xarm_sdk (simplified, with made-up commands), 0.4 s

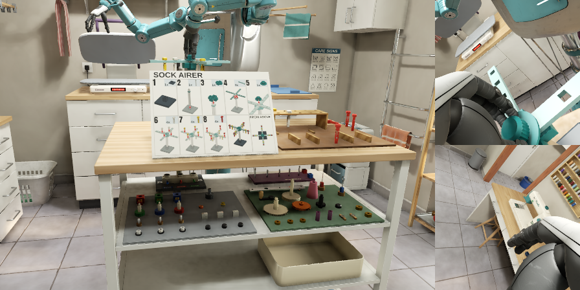R 389 -551 1311, 0 0 -100, 100 0 0, 96, tips 15 -12 123, 21 106 124, 4 106 125. L 433 155 1192, 0 0 -100, 47 88 0, 26, tips 15 -26 124, 23 -67 125, 6 -66 125. Base. Camera 1560 1115 1208, -78 -56 -27, -59 81 2
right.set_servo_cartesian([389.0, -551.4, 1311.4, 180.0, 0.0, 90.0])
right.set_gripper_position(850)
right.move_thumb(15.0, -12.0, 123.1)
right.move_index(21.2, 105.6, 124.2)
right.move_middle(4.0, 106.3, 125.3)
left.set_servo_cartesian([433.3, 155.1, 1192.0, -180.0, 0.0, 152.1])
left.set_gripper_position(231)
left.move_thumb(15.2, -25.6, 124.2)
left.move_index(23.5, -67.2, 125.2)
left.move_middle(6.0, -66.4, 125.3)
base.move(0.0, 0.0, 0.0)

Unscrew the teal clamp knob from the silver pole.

left.set_servo_cartesian([433.4, 155.9, 1192.2, -180.0, -0.1, 175.7])
left.set_gripper_position(104)
left.move_thumb(16.2, -37.9, 121.3)
left.move_index(22.8, -62.1, 124.1)
left.move_middle(5.7, -59.1, 122.7)
